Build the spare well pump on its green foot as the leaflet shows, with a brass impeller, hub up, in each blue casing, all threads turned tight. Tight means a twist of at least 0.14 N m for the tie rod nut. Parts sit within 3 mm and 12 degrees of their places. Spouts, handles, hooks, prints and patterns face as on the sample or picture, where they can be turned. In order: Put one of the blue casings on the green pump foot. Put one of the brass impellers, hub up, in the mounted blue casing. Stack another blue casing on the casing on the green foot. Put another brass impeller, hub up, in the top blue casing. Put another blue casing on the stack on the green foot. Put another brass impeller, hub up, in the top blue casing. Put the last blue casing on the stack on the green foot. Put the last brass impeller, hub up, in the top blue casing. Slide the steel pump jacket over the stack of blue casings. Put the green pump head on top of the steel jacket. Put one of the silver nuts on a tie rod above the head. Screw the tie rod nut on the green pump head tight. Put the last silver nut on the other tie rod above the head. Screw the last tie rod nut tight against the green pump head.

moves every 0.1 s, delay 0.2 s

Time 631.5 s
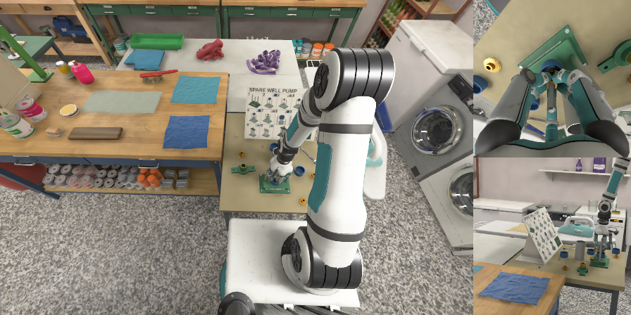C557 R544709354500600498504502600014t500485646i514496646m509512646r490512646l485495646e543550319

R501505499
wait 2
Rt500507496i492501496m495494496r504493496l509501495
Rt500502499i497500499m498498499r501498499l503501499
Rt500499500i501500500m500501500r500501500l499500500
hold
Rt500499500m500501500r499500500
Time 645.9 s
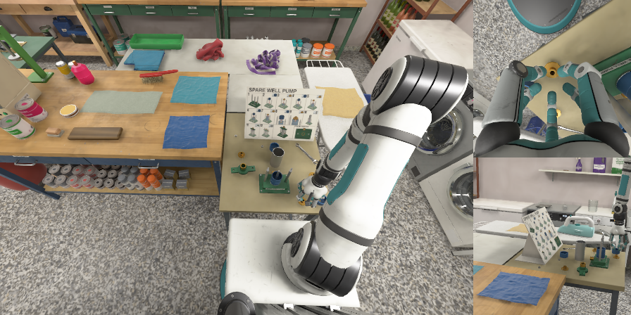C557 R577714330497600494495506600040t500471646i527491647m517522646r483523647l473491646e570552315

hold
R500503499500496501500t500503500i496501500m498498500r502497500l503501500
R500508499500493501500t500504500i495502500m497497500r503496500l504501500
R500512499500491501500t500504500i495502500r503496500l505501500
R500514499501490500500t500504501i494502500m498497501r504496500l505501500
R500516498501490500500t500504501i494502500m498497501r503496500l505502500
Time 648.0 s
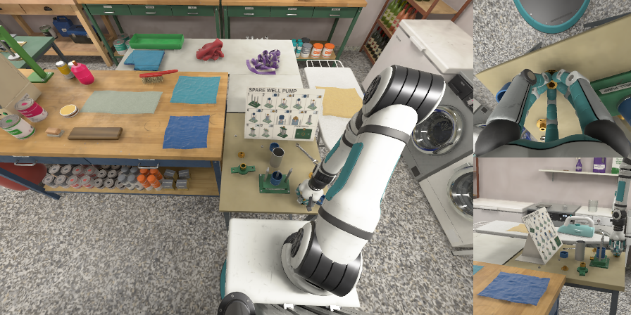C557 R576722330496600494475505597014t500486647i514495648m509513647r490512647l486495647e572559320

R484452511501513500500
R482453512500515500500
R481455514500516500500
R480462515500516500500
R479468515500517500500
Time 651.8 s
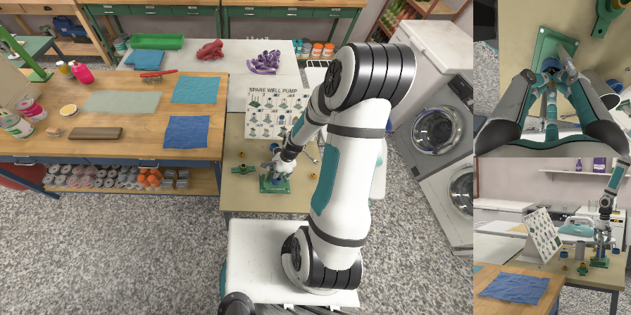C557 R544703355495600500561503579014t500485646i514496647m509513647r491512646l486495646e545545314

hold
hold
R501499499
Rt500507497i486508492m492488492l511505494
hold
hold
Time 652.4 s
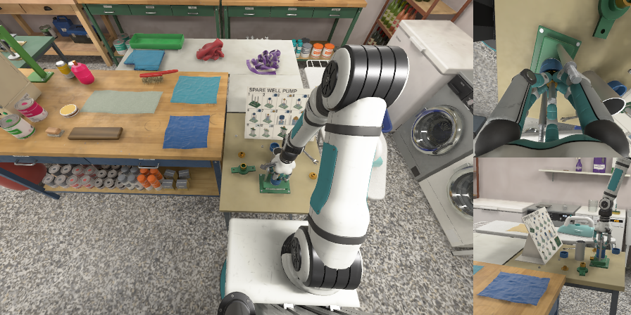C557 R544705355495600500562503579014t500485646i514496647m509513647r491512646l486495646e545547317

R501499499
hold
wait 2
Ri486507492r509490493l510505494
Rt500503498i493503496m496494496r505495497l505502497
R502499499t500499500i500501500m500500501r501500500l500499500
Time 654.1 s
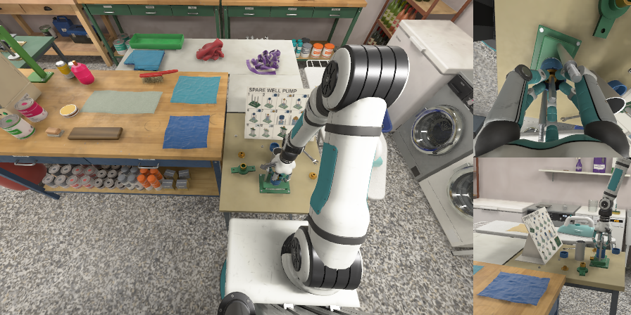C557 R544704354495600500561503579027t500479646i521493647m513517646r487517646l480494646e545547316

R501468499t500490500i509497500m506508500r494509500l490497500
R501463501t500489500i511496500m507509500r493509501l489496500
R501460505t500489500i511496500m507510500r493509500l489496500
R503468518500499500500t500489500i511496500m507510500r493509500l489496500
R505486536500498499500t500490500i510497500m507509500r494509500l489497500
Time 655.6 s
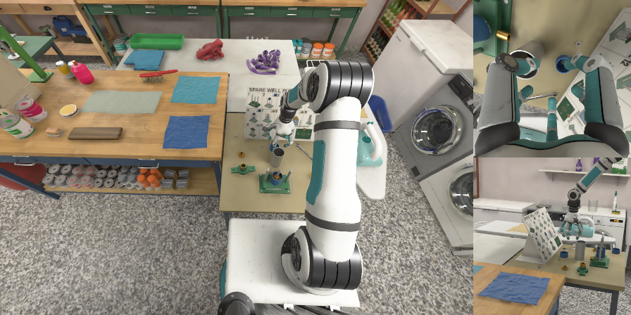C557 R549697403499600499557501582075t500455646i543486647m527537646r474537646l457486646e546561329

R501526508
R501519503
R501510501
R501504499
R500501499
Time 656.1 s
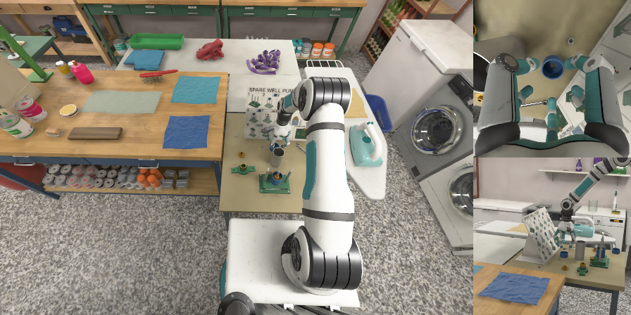C557 R550711411500600500556501583075t500455646i543486647m527537646r474537646l457486646e546576338

hold
hold
hold
R501505499t500503500i497501500m498498500r502498500l503501500
R500512499500500499500t500504500i495502500m497497500r503496500l505501500
R500518499t500504500m497497500
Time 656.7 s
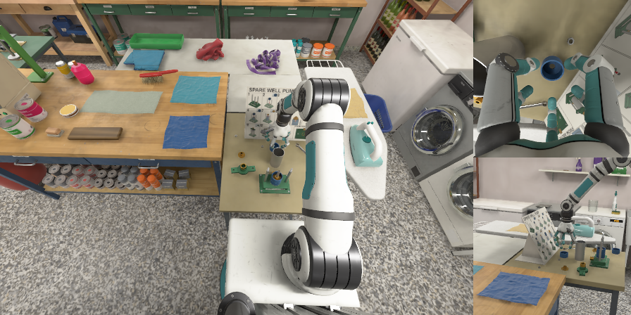C557 R550712411500600500556500583075t500455646i543486647m527537646r474537646l457486646e546577338

R499520499t500504500i495501500m498497500r502496500l504501500
R500518498t500504500i495501500m498497500r502496500l504501500
R500514498t500504500i495501500m498497500r502497500l504501500
R501509499t500504500i495502500m498497500r503497500l504501500
R501506499t500504500i495502500m498497500r503497500l504501500
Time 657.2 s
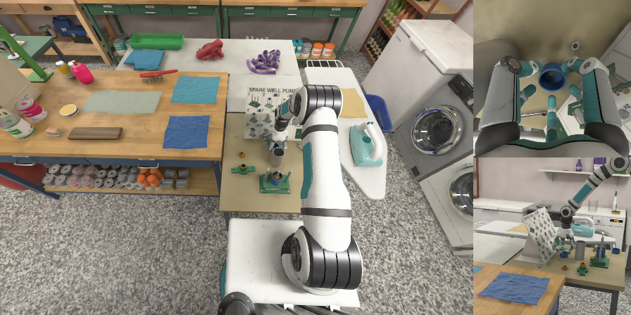C557 R550722411501600500556500583062t500461646i536488647m523532646r477531646l463488646e546584341

Rt500504500i495502500m498497500r503497500l504501500
R501500499t500504500i495502500m498497500r502496500l504501500
Rt500504500i500501500m498497500r499500500l504502500
Rt500504500i500500499m498497500l501501500
Rt500499500m500499500r500501500l499500500
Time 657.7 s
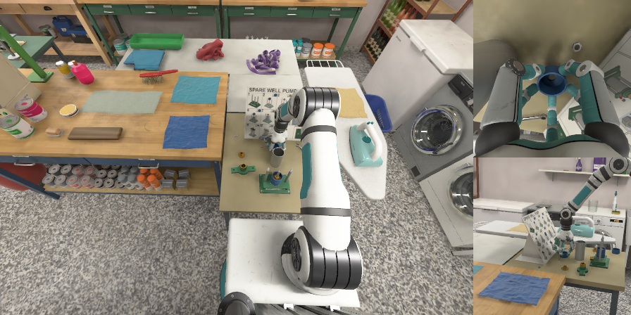C557 R550724411500600500556500583052t500467646i530490647m520528646r480528647l468489647e546586342

Rt500502499i493502498m498497499r504495498l505501498
R500498499t500506498i489504497m495493497r507491497l510503497
R500489499t500509496i486505495m493490495r508489495l513504495
R501478498t500508497
R501463496i487504495m493491496
R500453492
R499448487
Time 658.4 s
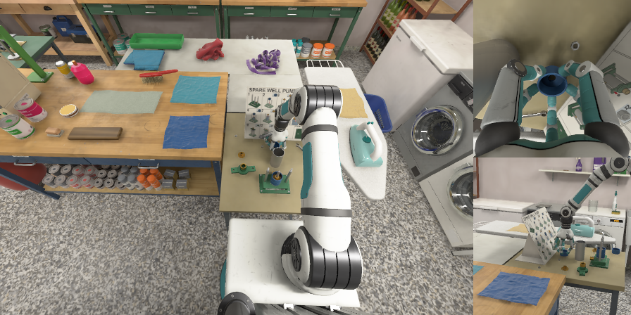C558 R550720410501600500556500583049t500470646i529491647m519527646r480527646l470490646e546583340

R499450480r508490496
R498457470500501500500
R497465461500502500500
R496475453
R496483449499502500500
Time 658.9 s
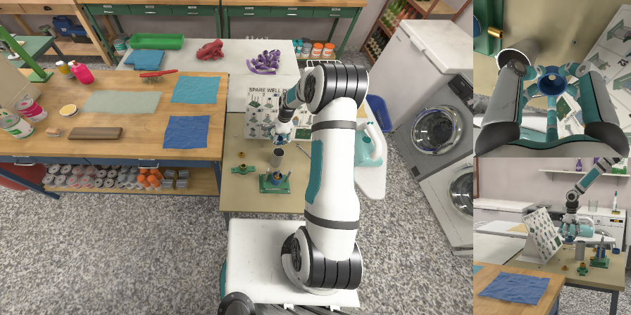C557 R549695402501600501556499583049t500470646i529491647m519527646r480527646l470490646e545561329

R495489447499502500500
R495490447499502501500
R496490448499502501500
R496490450500502500500
R496494457
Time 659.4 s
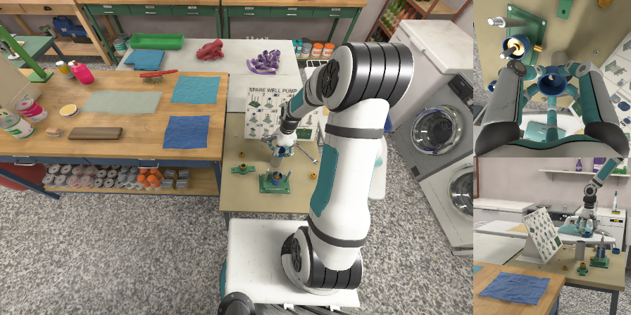C557 R546686376500600501559499581049t500470646i529491647m519527646r480527646l470490646e544544312

R497499466499501500500
R499504478
R500506487
R501505493
R501502497500501501500
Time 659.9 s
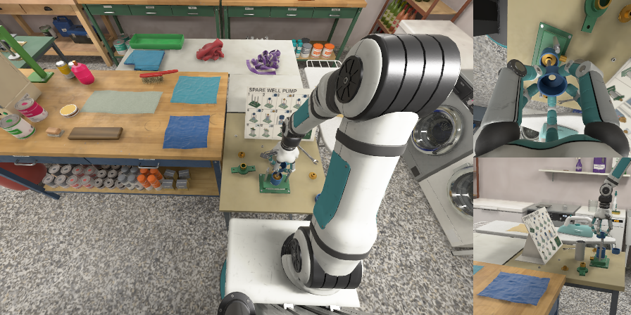C557 R544685356500600500561499579049t500470646i529491647m519527646r480527646l470490646e542536301

hold
R501499499500500500500
hold
hold
R500502499
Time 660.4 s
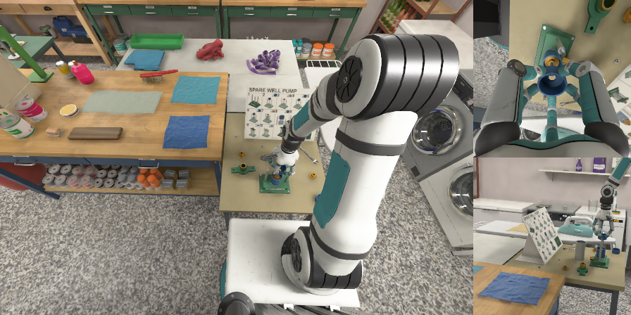C557 R544686354500600500562500579049t500470646i529491647m519527646r480527646l470490646e543537301

R500506498500500501500
R501509498
R501510499
R501513499
R501516499
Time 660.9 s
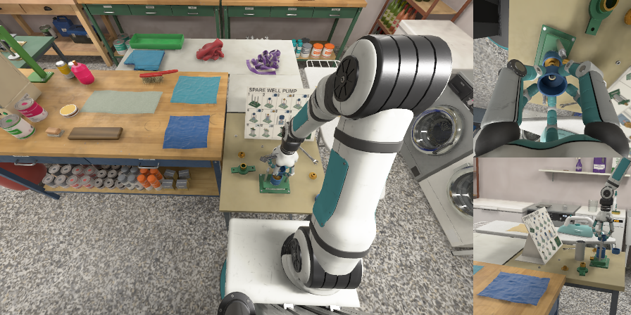C557 R544689354499600500562501579049t500470646i529491647m519527646r480527646l470490646e543538304

R501519499
R501519499
R500515498
R500510498
R501505499
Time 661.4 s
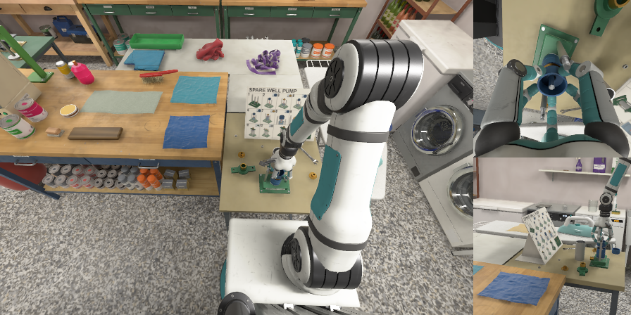C557 R544697355499600500562501579049t500470646i529491647m519527646r480527646l470490646e543543311

Rl512503495
R501499499
hold
Rt500505498i490503497m495493497r507493497l509502497
Rt500502499i497501499m498498499r502497499l503501499
Rt500499500i501500500m500501500r499500500l499500500
Rr499500500
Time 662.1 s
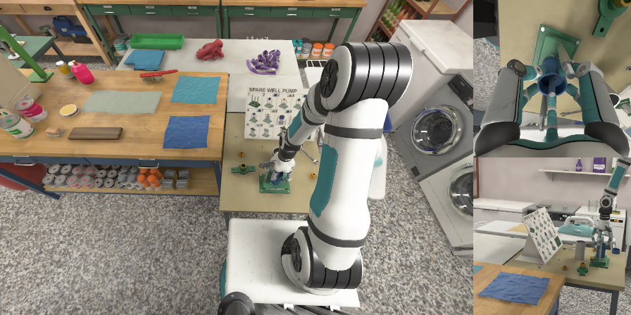C557 R544701354499600500562501579049t500469646i529491647m519527646r480527646l470490646e543545314

Rt500499500m500501500r500501500
Rt500499500i501500500m501501500r500501500l499500500
Rt500497500i503499500m502502500r499503500l497499500
Rt500493500i508497500m504505500r496506500l494498500
Rt500490500i510496500m506508500r495508500l491497500
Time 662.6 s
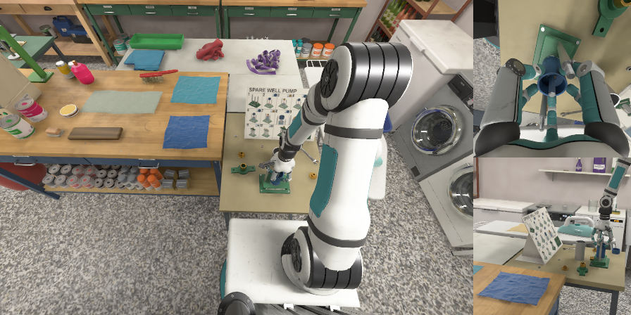C557 R544701354499600500562501579053t500467646i531490647m521529646r479529647l468489647e543545314

Rt500492500r496505500
Rt500495500m502503500
R501498499t500502500i497501499m499498500r501498500l502501500
R501490499t500507500i492503499m496495500r504495500l507502500
R501481499t500510500i489504500m495492500r506492500l510503500
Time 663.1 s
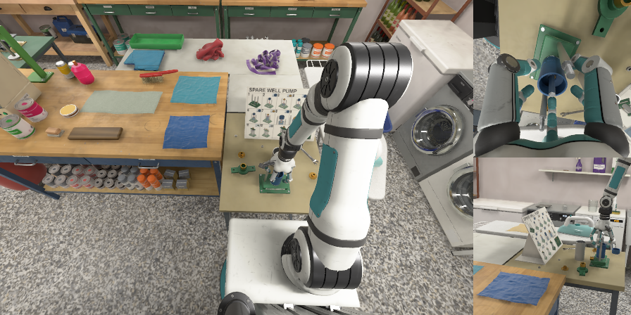C557 R544701354499600500562501579072t500456646i541486647m526536646r474536647l459486647e543545314

R501473499t500510500i489504500m494491500r507491500l511504500
R503468499t500504500i496501500m494491500r504494500l505502500
R512465501t500504500i496501500m497497500r503496500l505502500
R524467504t500503500m497497500r502497500
R537478507500499500500t500503499i495502498m498498498r503496498l505502498
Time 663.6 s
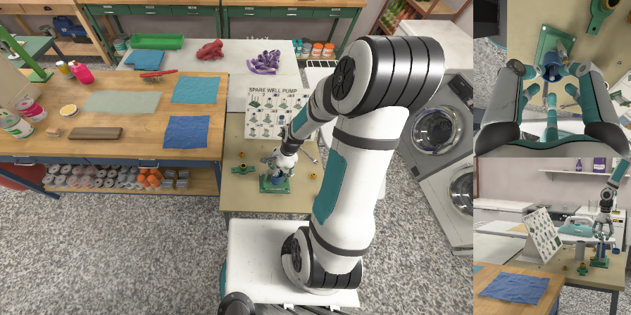C557 R544691354499600500562500579049t500468646i529490647m519526646r481526647l470490647e543539305

R546491509t500501500i499501500m500499500r501499500l501500500
R549506509499499499500i498501499m499499500r501498499l502500499
R547516510500499499500t500504499i495502498m497496499r504495498l506502498
R543525509t500501501i501500501m500500501r500500501l499500501
R541530507500499499500t500502499i498500499m499498499r502498499l502501499
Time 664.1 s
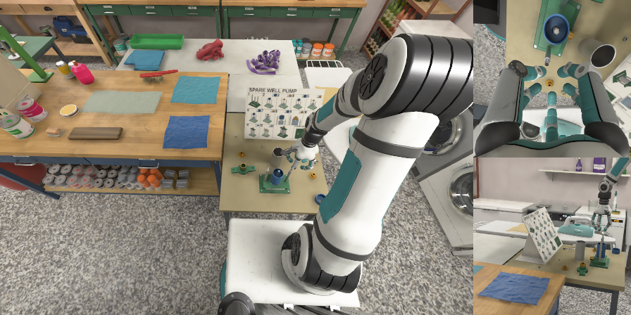C557 R565683359499600499560501580041t500471646i526492646m517523646r484523646l474491646e551537301

R539532507t500498501i503499501m501502501r498502501l497499501
R538532507501499499500i502499501m501501501
R536531507r498502501l497499501
R533530505
R526527504500499500500
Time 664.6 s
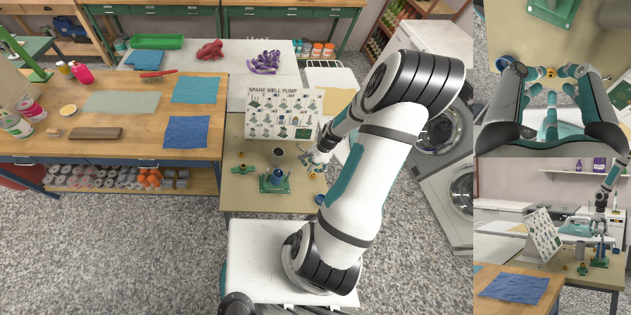C557 R587700363500600500559500581040t500472647i526492646m516523646r484522646l474492646e564549313

R518524503
R509518501
R504513500501500499500
R501506500
R500502499
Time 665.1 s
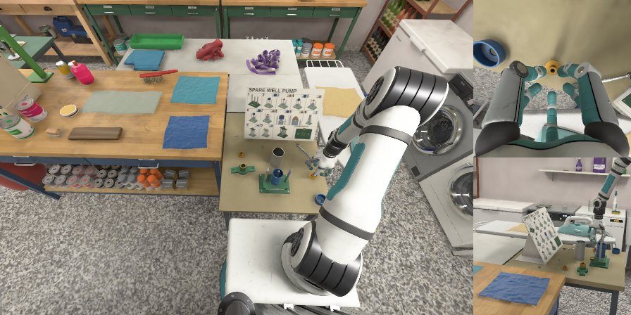C557 R597713365499600499558501581041t500471647i527491647m517523647r483523646l473491646e574561321

hold
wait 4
R499499499
hold
hold
hold
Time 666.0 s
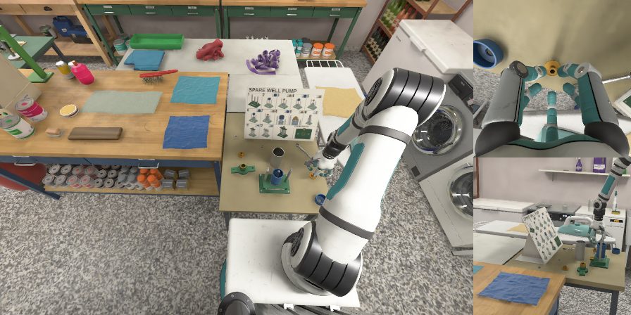C557 R597714365500600500558500581041t500471647i527491647m517523647r483523646l473491646e574562322

R499505499t500504500i497501500m498497500r502498500l503501500
R499512500500501500500t500505500i495501500m497496500r503497500l504501500
R499518500500502500500t500505500m497496500r503496500l504501500
R500520500500502500500t500505500i495502500m497495500r503496500l504501500
R500518499t500505500i495502500m497495500r503496500l504501500
R500514498t500505500i495502500m496495500r503496500l504501500
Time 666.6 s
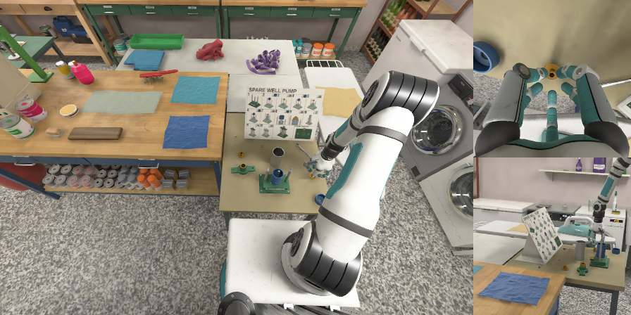C557 R597718366500600500559500581034t500475647i524492647m515520647r485521646l476492646e575566324

R500510499t500505500i495502500m496495500r503496500l504502500
R500506499t500505500i495502500m496495499r503496500l504502500
R500503499t500505500i495502500m496495499r503496500l504502500
Rt500502500i494502500m499499500r503495500l505501500
Rt500500499i494502499r500500499l500500499
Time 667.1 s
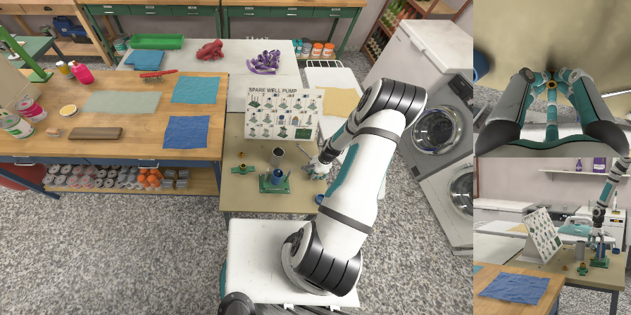C557 R597726366500600500560500580018t500484647i516495647m510513647r489515647l482494647e577571327

Rt500504498i496501498m497496498r503496498l503501498
Rt500508497i493502495m494492495r505492495l508502496
Rt500510495i489503492m492489492r509488492l513504493
R499498499t500510495i489504493m492489492r509488492l514504493
R498490499r508488492
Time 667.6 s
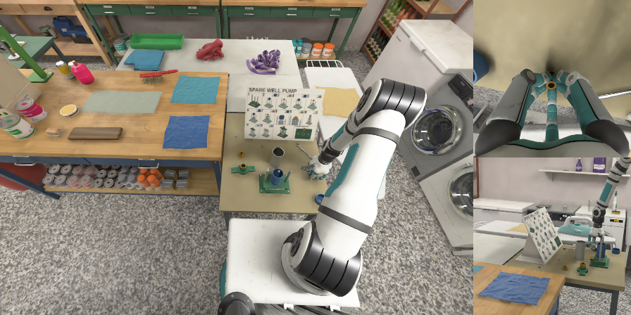C557 R597726366500600500560500580015t500485647i512496647m508512647r490514647l482495647e577571327

R495479498500499500500m492490493l514503493
R487467496500496500500
R478460494500492500500
R471458493500490500500
R467459492500489500500
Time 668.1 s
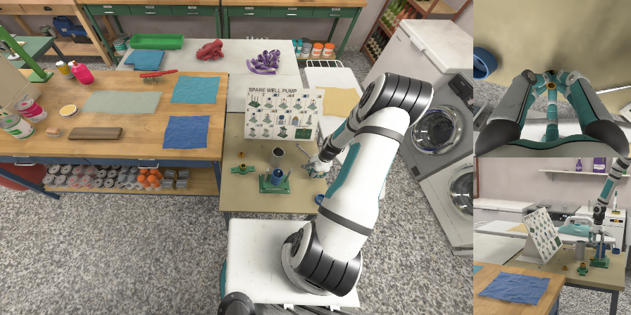C557 R594719365500600500558500581013t500486647i512496646m508511646r491513647l483496646e573565324

R465459492500489500500
R466459492500489501500i490505494m491491493r506487493l513502493
R466459492500489501500
R466460491500489501500
R463463491499487500500
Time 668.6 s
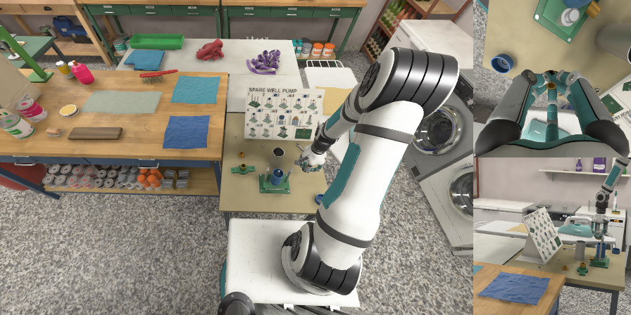C557 R577697362500600500541500591013t500486647i512496646m508511646r491513647l483495647e560546312

R460469490499486500500
R456484490500486501500
R457499490500486501500
R465511492500488500500
R475517494500491500500
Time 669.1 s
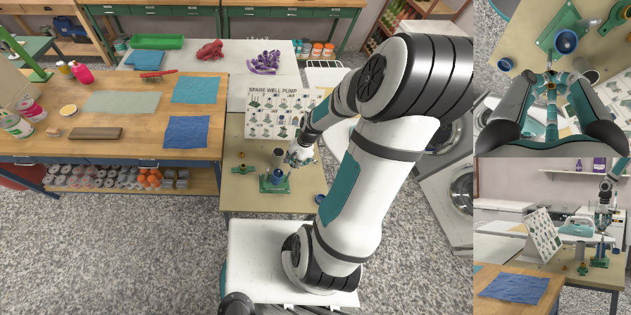C557 R559680358500600500521500598013t500486647i512496646m508511646r490513647l483495647e547535298

R486517496500495501500
R494512497500498501500
R498506498500499501500
hold
hold
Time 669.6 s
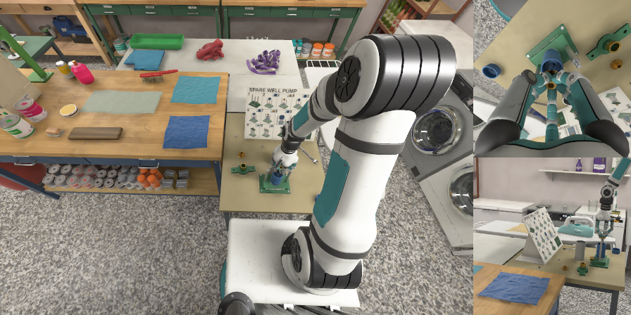C557 R544688355500600500504500600013t500486647i512496646m508511646r490513647l483495647e543537302

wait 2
R501500499
R502500499
hold
R502499499
Rt499510495i491504495m492491494r507487492l514502493
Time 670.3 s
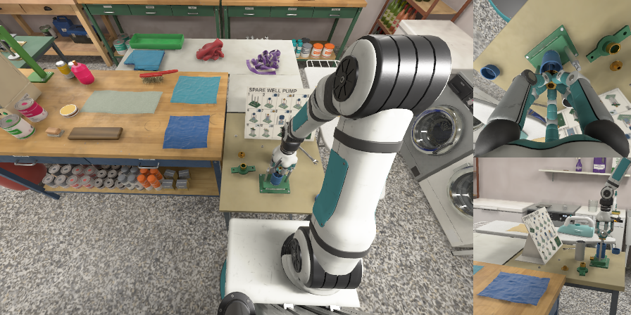C557 R544688355500600500503500600013t500486647i512496646m508511646r490513647l483495647e543538303

hold
hold
R500499499499501501500
R500500499498502501500
R500503499498502501500
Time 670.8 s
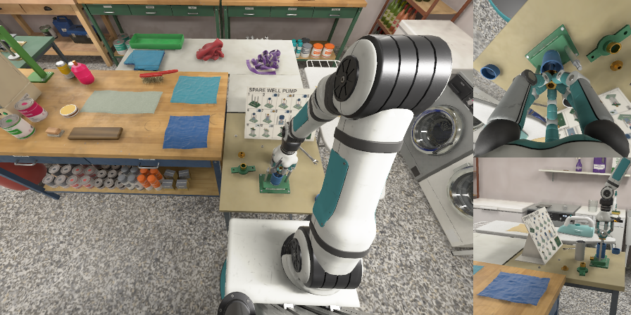C557 R544688355500600500503500600013t500486647i512496646m508511647r491513647l483495647e543538303

R500505498
R500507498
R501509498
R501512499
R501513499
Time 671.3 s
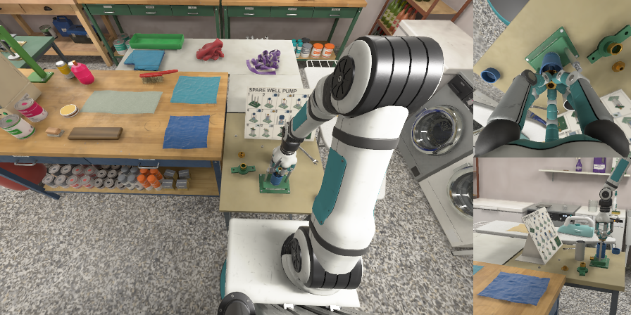C557 R543691354498600498506502600013t500486647i512496646m508511647r491513647l483495647e543539306

R501512499
R501509499
R501505499t499510495i492504495l514503492
hold
hold
